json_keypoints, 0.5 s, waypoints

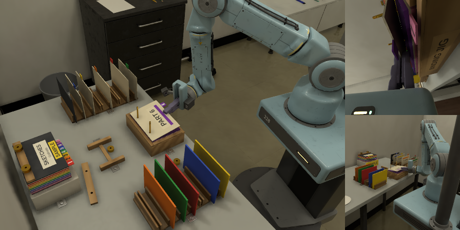R 500 -182 833, 90 42 -13, -13 -3 -99, 1. Base. Camera 806 508 1507, -32 -67 -67, -92 39 5
{"arm": {"points": [393.0, -232.9, 849.3, 501.8, -181.6, 843.6, 499.0, -182.2, 823.0]}, "base": [0.0, 0.0, 0.000]}

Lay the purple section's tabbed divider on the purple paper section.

{"arm": {"points": [393.1, -233.0, 848.6, 502.8, -181.6, 849.3, 498.3, -182.6, 815.9]}, "base": [0.1, 0.0, 0.000]}
